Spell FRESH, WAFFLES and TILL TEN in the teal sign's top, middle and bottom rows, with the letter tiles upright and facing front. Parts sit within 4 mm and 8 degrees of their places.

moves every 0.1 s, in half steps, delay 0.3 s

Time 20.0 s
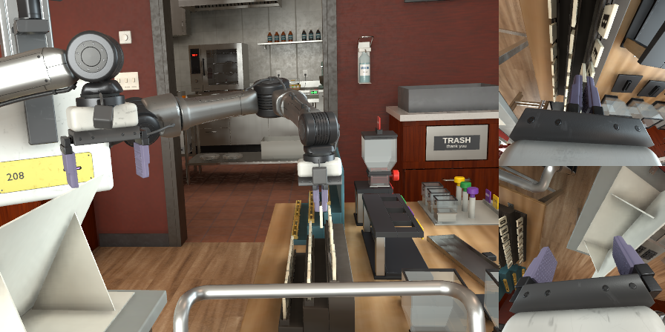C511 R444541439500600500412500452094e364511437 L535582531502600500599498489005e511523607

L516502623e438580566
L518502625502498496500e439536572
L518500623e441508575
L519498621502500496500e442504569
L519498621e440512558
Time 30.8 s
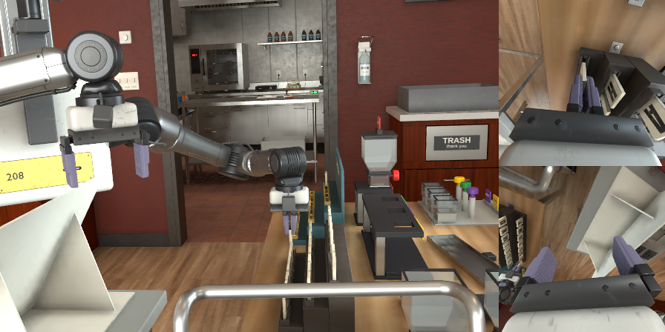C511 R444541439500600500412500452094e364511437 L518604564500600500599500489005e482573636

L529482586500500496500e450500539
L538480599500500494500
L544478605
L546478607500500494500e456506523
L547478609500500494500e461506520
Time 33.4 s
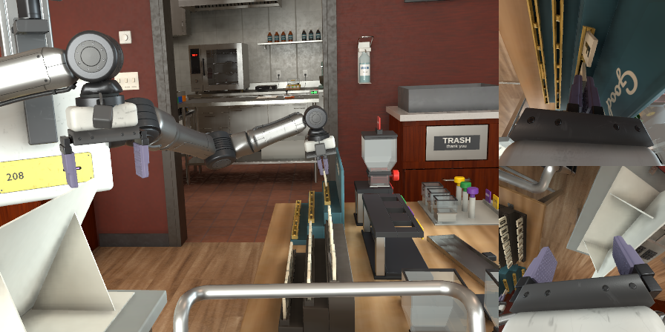C511 R444541439500600500412500452094e364511437 L552589653514599499598486489005e467566650

L498512500
L500512500
L500512500
L500512500
L500512500
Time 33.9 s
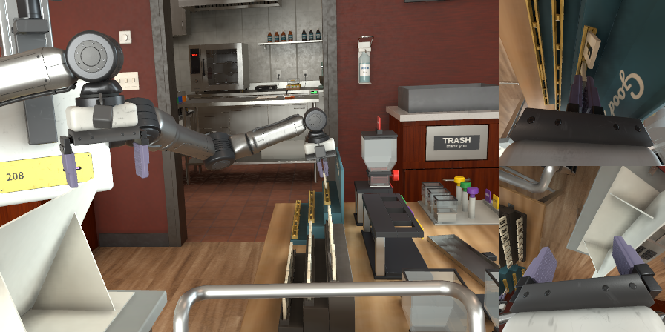C511 R444541439500600500412500452094e364511437 L552591653514599499598486489005e467567650

L500510500
L500506500
hold
hold
L500502500500500498510
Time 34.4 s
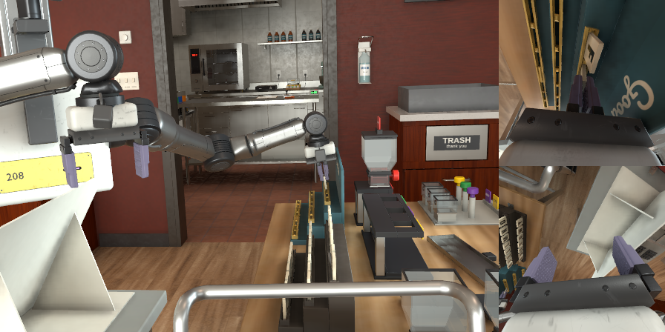C511 R444541439500600500412500452094e364511437 L552593653514599499598486489005e467568650

L500502500500500498508
L500502502500500500500
hold
L502498500500500498500
L506496498499500488500
L510492499497500484505
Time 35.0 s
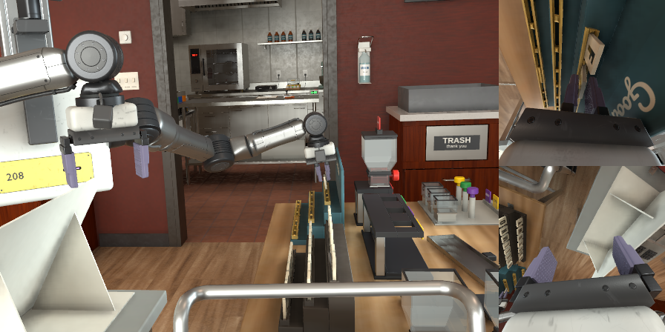C511 R444541439500600500412500452094e364511437 L552594653514599498598486489015e466568650

L506484498499500488500
L502472498
L496464498
L492466494
L487480479500500502500
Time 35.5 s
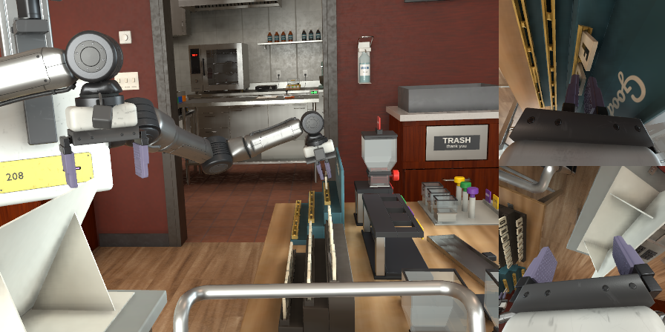C511 R444541439500600500412500452094e364511437 L554590652523597498597477489018e465569650

L485492457
L484498429500500504500
L488500409500500506500
L489500393500500506500
L489500385500500508500
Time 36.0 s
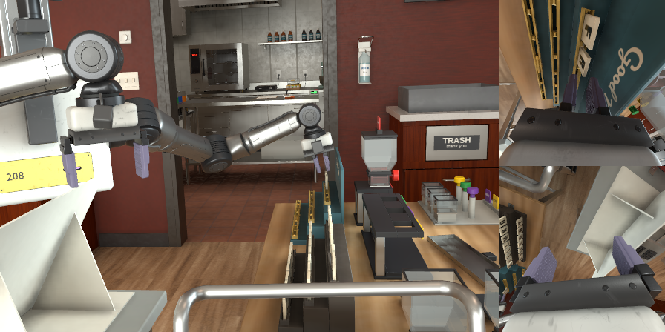C511 R444541439500600500412500452094e364511437 L550586644521598498597479489018e464569650

L487500381500500508500
L489500379500500508500
L487500381500502506500
L489498381502502506500
L487498381502500508500e549468479
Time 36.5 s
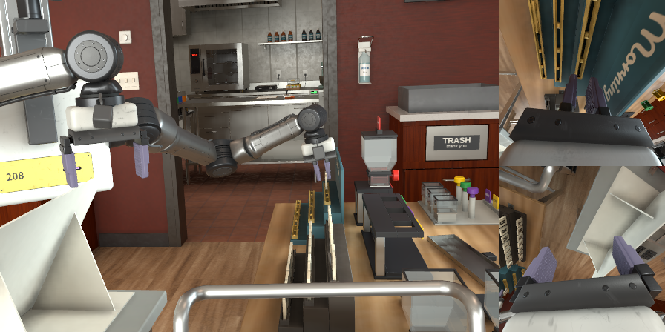C511 R444541439500600500412500452094e364511437 L548586618516599498598484490018e469571646

L489498381500500508500e553454481
L489500383500500508500e556458473
L487500381500500508500
L487498381500500506500
L487498381500500506500
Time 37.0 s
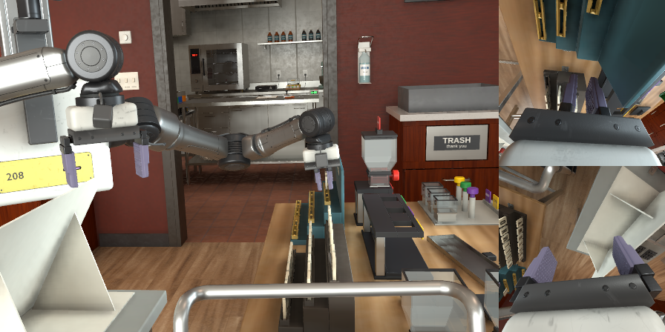C511 R444541439500600500412500452094e364511437 L545585587510599499599490489018e481566640

L489500381500500508500
L489500385500500508500
L491502391498500506500
L492504403498500504500
L498508428500500504500
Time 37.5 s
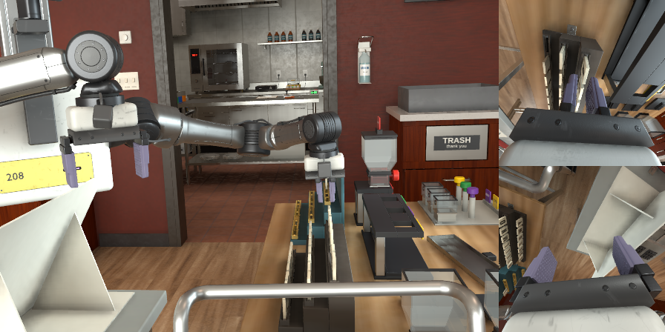C511 R444541439500600500412500452094e364511437 L541586554503600500599497489018e501551625

L503508452
L506508474498500502500
L503506488
L502504496
hold
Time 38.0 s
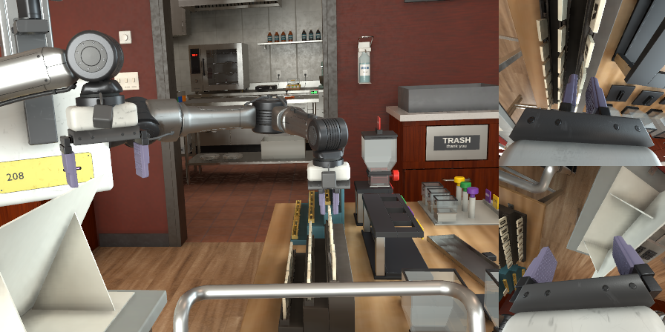C511 R444541439500600500412500452094e364511437 L541587537500600500599500489018e509535612

L502500500
hold
hold
hold
hold
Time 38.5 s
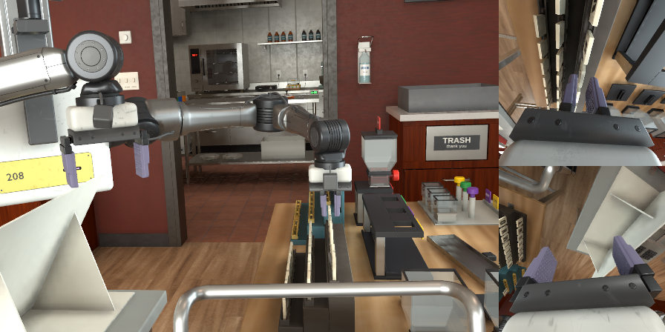C511 R444541439500600500412500452094e364511437 L541588537500600500599500489018e510534612

hold
L500516500
L500530500
L500530500
L500520500
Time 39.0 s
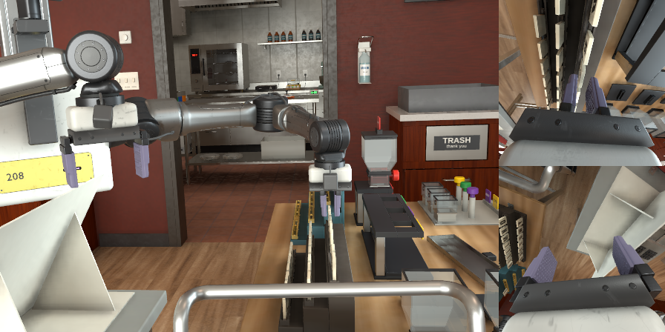C511 R444541439500600500412500452094e364511437 L541588537500600499599500489018e510534612

L500510500
hold
hold
L500500500500500500482
hold
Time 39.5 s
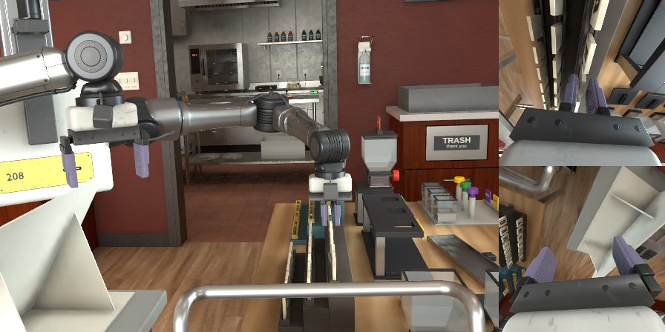C511 R444541439500600500412500452094e364511437 L541593537500600500599500489018e510534611

hold
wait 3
L500498500
L500486500
L498470500
L496452500
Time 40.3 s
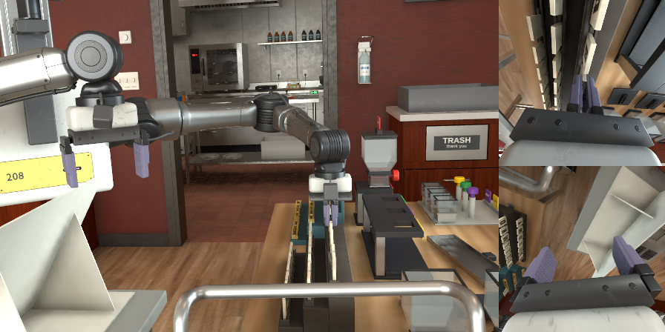C511 R444541439500600500412500452094e364511437 L541594537500600500599500489005e510534611

L490444503
L479448515
L470462532
L476482559500500498500e469570544
L489498583
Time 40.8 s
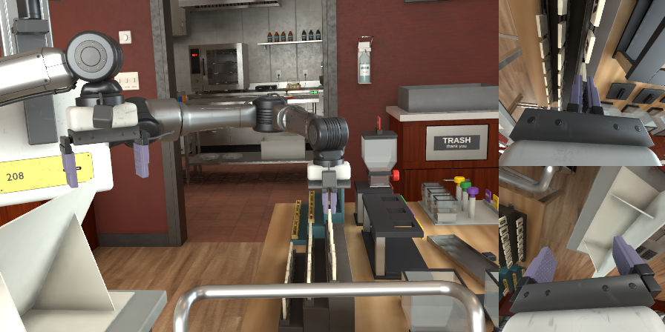C511 R444541439500600500412500452094e364511437 L540585537500600499599500489005e509535613

L504506604500500496500
L513506615500500496500e440566560
L519506619502500496500e438546560
L521504619502500494500e438536556
L521506618500500494500e441520554
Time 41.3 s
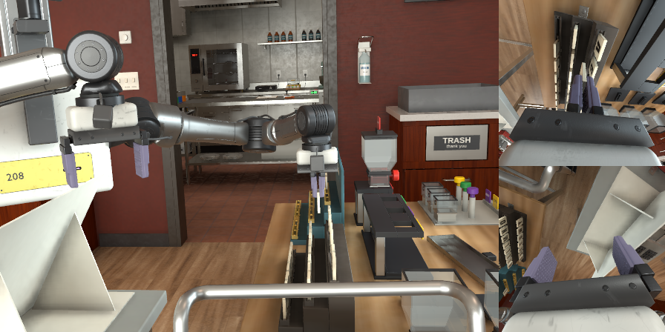C511 R444541439500600500412500452094e364511437 L536580553502600499599498489005e500554625

L521506619500500494500e441512554
L521504619e445512545
L521504618500500496500e448516537
L519504615500500494500
L519506617500500494500
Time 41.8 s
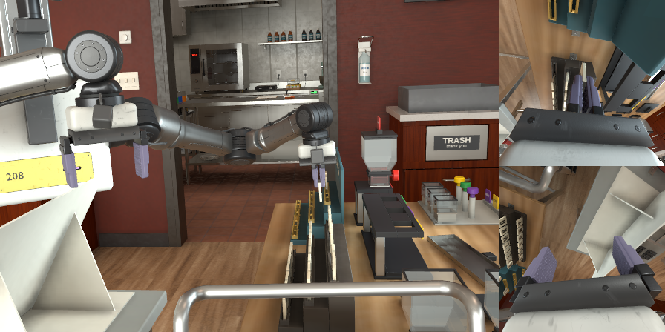C511 R444541439500600500412500452094e364511437 L541581584506600499599494489005e484563639

L519506619500500494500e461514520
L521506618e467510516
L521510614500500494500
L519516607
L519522589500500496500
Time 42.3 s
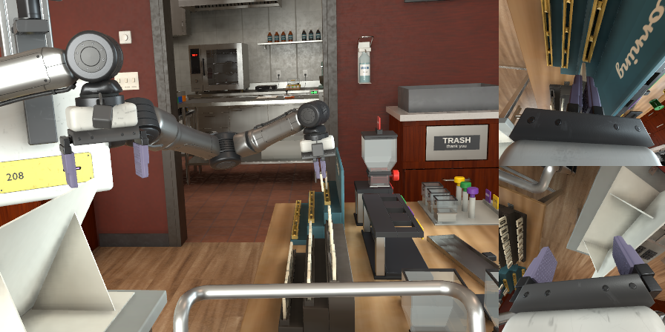C511 R444541439500600500412500452094e364511437 L545582615510599498599490489005e472566647

L518524563500500496500
L514520533
L509514513
L506508502
L504506500
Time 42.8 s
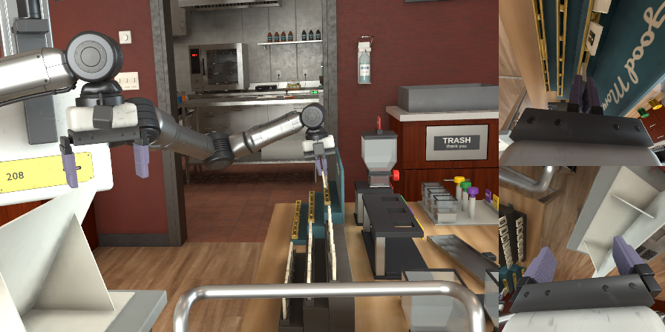C511 R444541439500600500412500452094e364511437 L550586639513599498598486489005e467566650

hold
hold
hold
L500502500
L498504500
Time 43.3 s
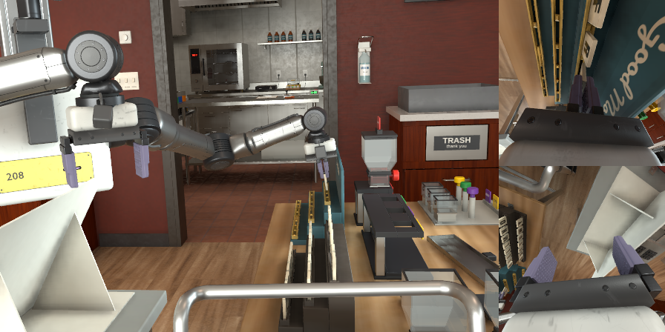C511 R444541439500600500412500452094e364511437 L551589641514599498598486489005e467567650

L498508500
L498512500
L500512500
L500512500
L500512500
L500512500
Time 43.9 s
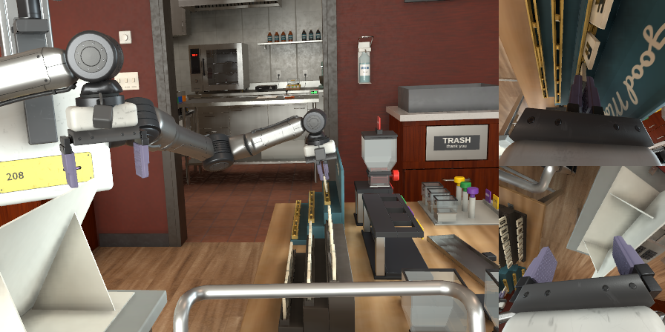C511 R444541439500600500412500452094e364511437 L551591641514599498598486489005e466567650

L500510500
L500506500
hold
hold
L500502500500500500510
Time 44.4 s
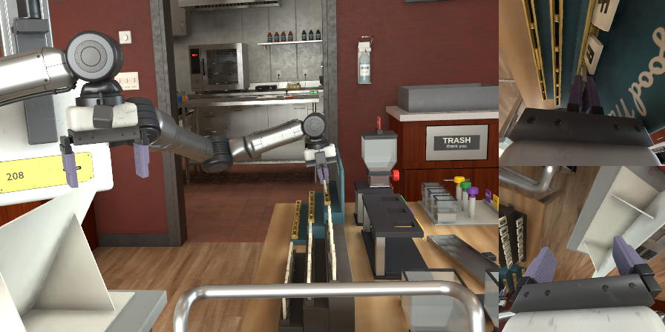C511 R444541439500600500412500452094e364511437 L551593641514599498598486489005e466569650

L500502500500500500508
hold
hold
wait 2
L502500500500500498500
L508498498499500488500
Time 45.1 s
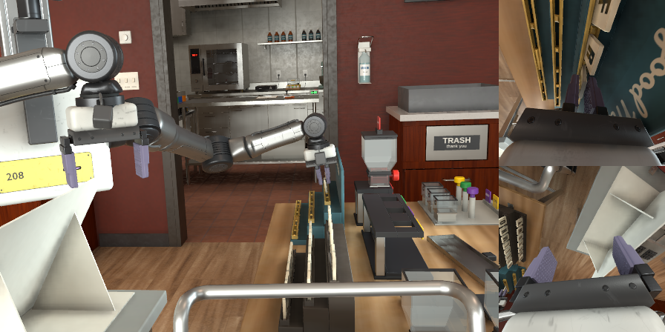C511 R444541439500600500412500452094e364511437 L551594641514599498598486489013e466569650

L510492499499500484505
L506482498499500488500
L500472498
L496464498
L489468491
L478486473500500502500
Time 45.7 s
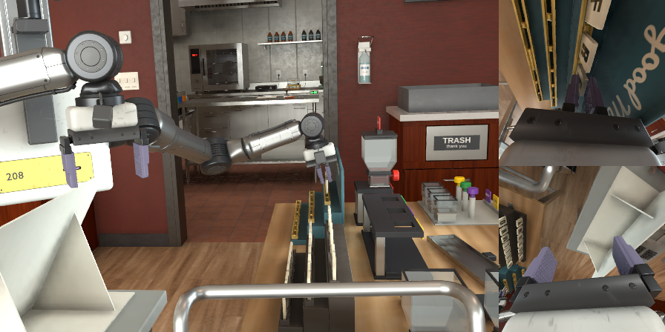C511 R444541439500600500412500452094e364511437 L552592641522598497597478489013e464570650

L469504450500500504500
L465516424502500506500
L462522405502500508500
L460524395500500508500
L459524391499500510500
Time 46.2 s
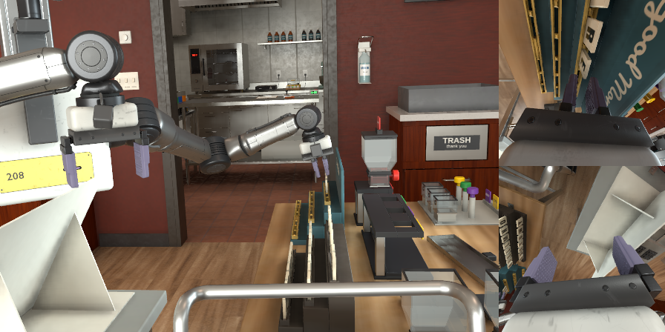C511 R444541439500600500412500452094e364511437 L547587634521598497597479489018e463571650

L459524389499500510500
L461524389502500508500
L461524387500500508500
L461524389500500508500
L459524389500502508500e543482483
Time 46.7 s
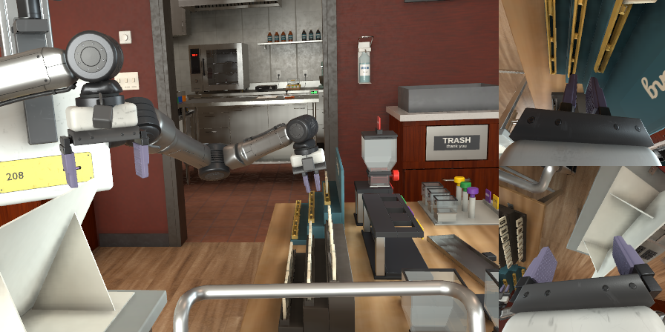C511 R444541439500600500412500452094e364511437 L538593609514599498598486489018e464575647

L459524389501502510500e553466485
L459524389501500510500e558472475
L461524389500500508500
L463526391500500508500
L466526400500500508500
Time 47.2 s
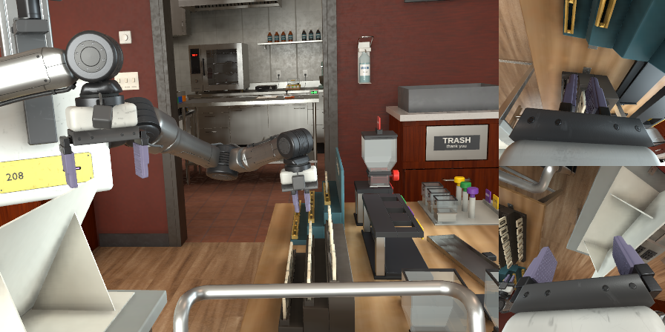C511 R444541439500600500412500452094e364511437 L528599581508600500599492489018e474573642

L475524418500500508500
L487520443
L496516470
L501508488
L502504496
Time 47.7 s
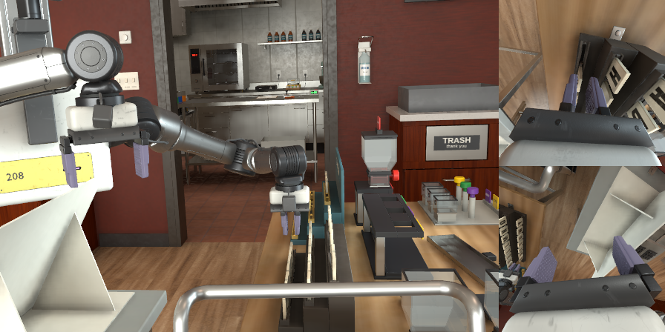C511 R444541439500600500412500452094e364511437 L519606554501600500599499489018e491568629

L502502498
hold
hold
hold
hold
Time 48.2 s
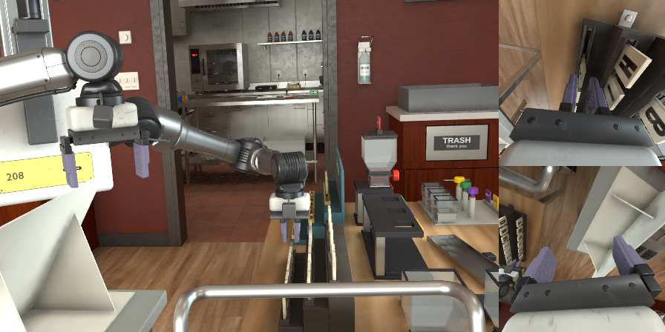C511 R444541439500600500412500452094e364511437 L519608551500600500599500489018e492568628

hold
L500516502
L500530502
L498530502
L498520500
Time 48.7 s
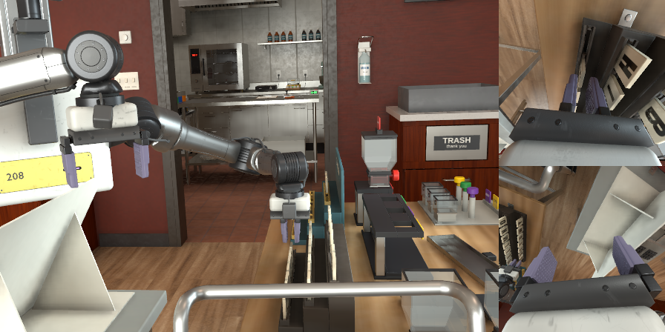C511 R444541439500600500412500452094e364511437 L519608551500600500599500489018e492568628

L500510500
hold
hold
L500500500500500500482
hold
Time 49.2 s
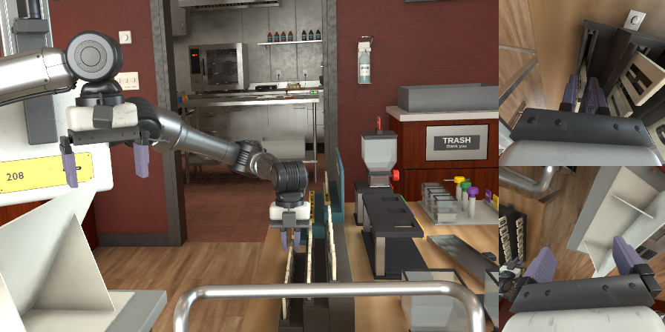C511 R444541439500600500412500452094e364511437 L518613551500600500599500489018e491569628

hold
hold
hold
hold
L500498500
L500488500
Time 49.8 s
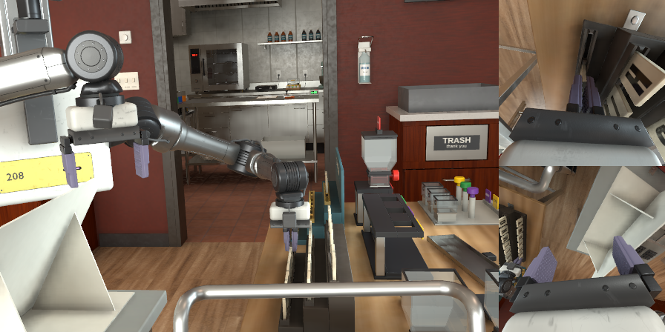C511 R444541439500600500412500452094e364511437 L518614551500600500599500489005e491569628

L498478500
L496464502
L492456504
L485456513
L480464525
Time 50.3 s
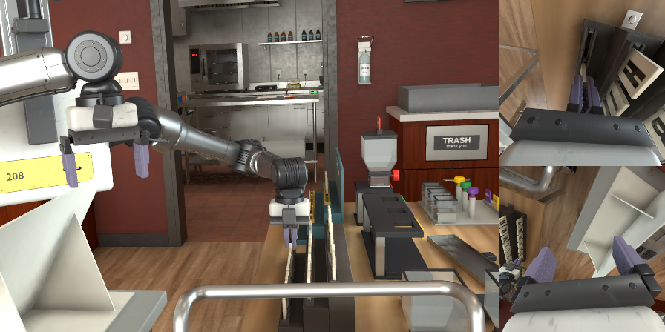C511 R444541439500600500412500452094e364511437 L518609551500600500599500489005e491569628

L493474546500500498500e472494536
L512480567e463490546
L533478586500500496500e451500549
L544476597500500494500
L548476603500500494500
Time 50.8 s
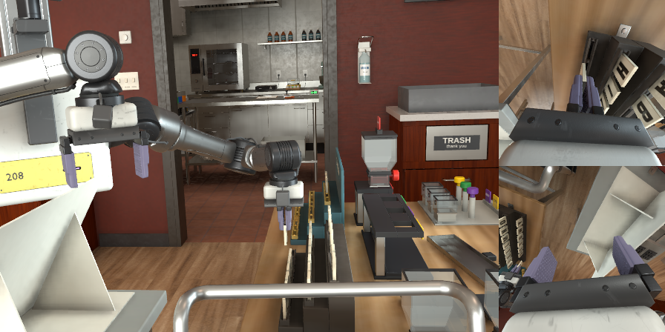C511 R444541438500600500412500452094e364511437 L516601558501600500599499489005e488568632

L550476605500500494500
L550474607500500494500
L551474607500500494500
L551474607500500494500
L552474605500500494500
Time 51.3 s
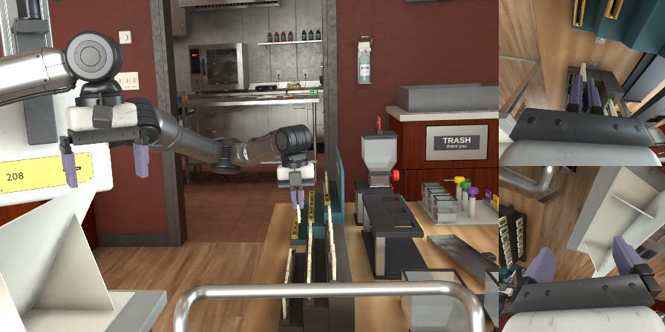C511 R444541439500600500412500452094e364511437 L527595584505600499599495489005e474570643

L550476605500498494500e483498511
L550476603500498494500
L546482597500500494500
L545490587500500494500
L538504568500500494500
